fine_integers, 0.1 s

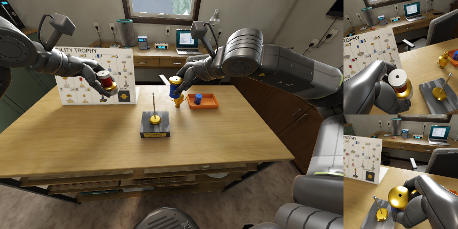R 491 -169 239, 16 55 -82, 96 -28 -1, 33, tips 15 22 124, 22 70 126, 4 71 126, -12 63 122, -28 65 110. L 550 58 236, -8 -45 -89, -98 18 0, 50, tips 14 -15 124, 21 -79 125, 4 -81 125, -12 -75 122, -27 -77 110. Base. Camera 156 -29 469, 65 -26 -71, -32 -95 5
49080,-16929,23919,-21635,-16110,-6671,3300,1500,2232,12388,2178,7002,12552,433,7061,12561,-1246,6314,12185,-2776,6500,10955,55015,5781,23633,17637,-21084,4237,4975,1417,-1543,12411,2125,-7946,12538,365,-8090,12486,-1223,-7483,12177,-2739,-7679,10963,0,0,0

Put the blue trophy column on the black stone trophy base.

50555,-13315,25805,-21357,-16366,-6682,1839,1688,4216,11887,2103,5668,12171,465,6211,12321,-1248,6308,12188,-2770,6490,10954,55003,5796,23705,17631,-21084,4250,3516,1541,-3633,12018,2034,-6621,12351,370,-7379,12389,-1219,-7451,12172,-2734,-7663,10964,3,1,2
